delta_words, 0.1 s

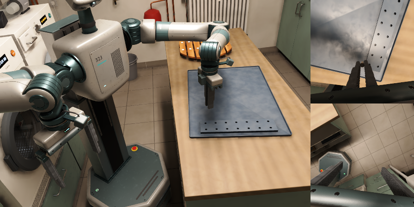R -290 548 462, 0 100 0, -56 0 -83, 128. L 157 699 874, 0 100 -1, 31 -1 -95, 14. Base. Camera 791, -7 60 79, 99 12 0

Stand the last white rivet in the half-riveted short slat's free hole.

R right 0 tipaway 0 L right 24 away 68 tipaway 1 close 14 B500500500
